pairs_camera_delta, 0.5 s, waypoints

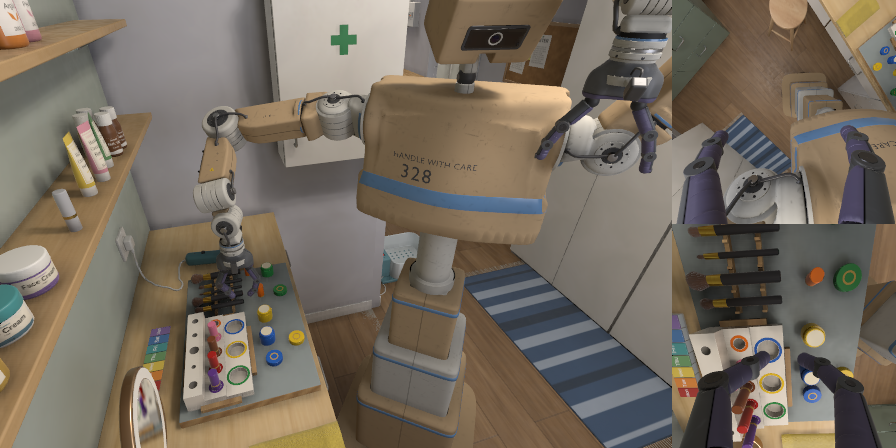R -262 190 1005, 0 84 54, 98 -10 16, 31, tips 0 -24 146, 0 23 146. L 419 -108 595, 1 84 54, -93 -20 32, 126, tips 0 75 146, 0 -74 147. Base. Camera 1620, -1 -84 -54

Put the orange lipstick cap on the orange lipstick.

R: position x=+22 y=-31 z=+102 rotation rx=+0.0 ry=+7.5 rz=+4.4 grip=-1 thumb thumb_x=+0 thumb_y=+0 thumb_z=+0 index index_x=+0 index_y=+0 index_z=+0 | L: position x=+0 y=+0 z=+0 rotation rx=+0.0 ry=+0.0 rz=+0.0 | base forward=+0 left=+0 turn_left=+0.0
